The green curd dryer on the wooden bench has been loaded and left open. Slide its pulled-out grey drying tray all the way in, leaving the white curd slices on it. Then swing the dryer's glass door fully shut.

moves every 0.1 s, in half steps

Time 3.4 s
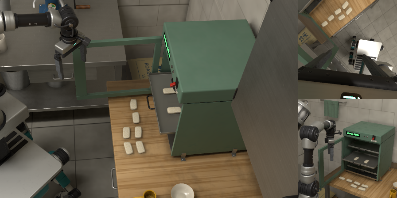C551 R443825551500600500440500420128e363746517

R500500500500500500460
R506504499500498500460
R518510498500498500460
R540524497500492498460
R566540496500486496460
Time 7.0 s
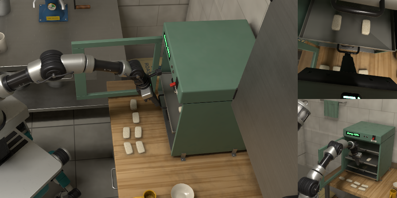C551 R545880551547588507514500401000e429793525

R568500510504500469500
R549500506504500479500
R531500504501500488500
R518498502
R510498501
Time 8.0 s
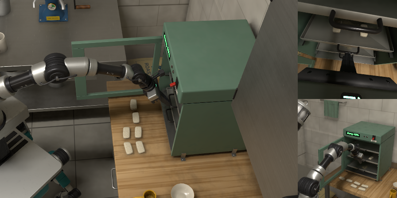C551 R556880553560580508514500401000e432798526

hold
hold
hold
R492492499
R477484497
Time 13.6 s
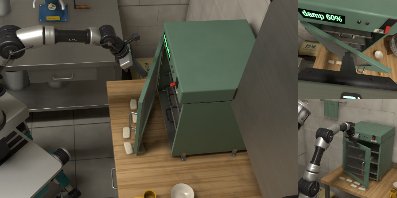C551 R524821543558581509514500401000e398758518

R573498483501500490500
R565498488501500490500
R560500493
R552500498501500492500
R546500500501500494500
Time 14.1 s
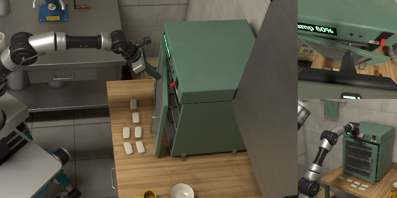C551 R537820541562578509514500401000e408766518

R538500499501500494500
R532498500
R526500501
R523500503500500498500
R521500504
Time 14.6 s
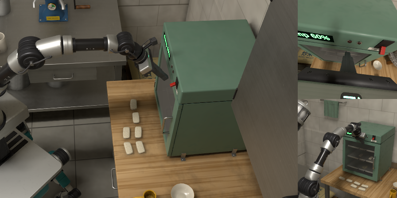C551 R546820541564576510515500401000e413771518

R516500502
R510500501
hold
R502500500
hold
hold
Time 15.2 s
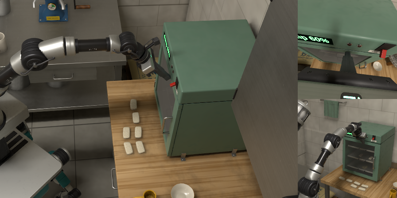C551 R548820541565576509515500401000e415773519

R490496497
R475494497500500504540
R449486492499500510540
R426482491498500518540
R402476486495500525540
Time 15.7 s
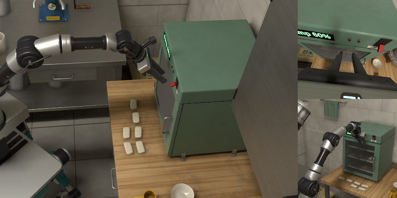C551 R541819540561579509514500401046e411768518

R389472485496500531540
R393474485496500531540
R408478487497500527540
R432486490496500519523
R453490492
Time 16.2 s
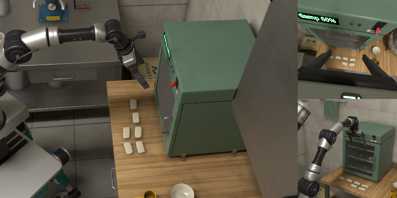C551 R520813537546589507514500401128e402761516

R475496495
hold
R498500500500500502500
R500500500
R500500500
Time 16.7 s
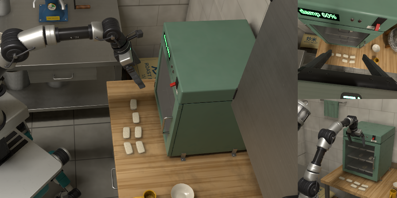C551 R517813537544590506514500401128e400760516

hold
hold
hold
hold
hold
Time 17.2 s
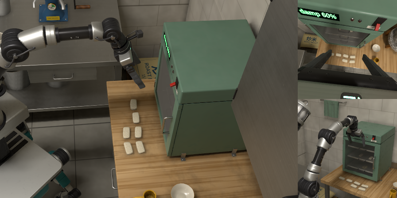C551 R517813536543590506514500401128e400760516

hold
hold
hold
hold
hold
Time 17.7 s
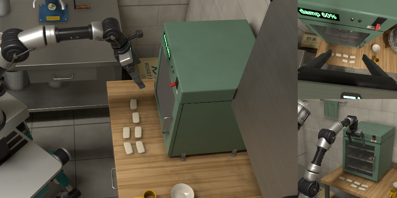C551 R517813536543590506514500401128e400760516

done
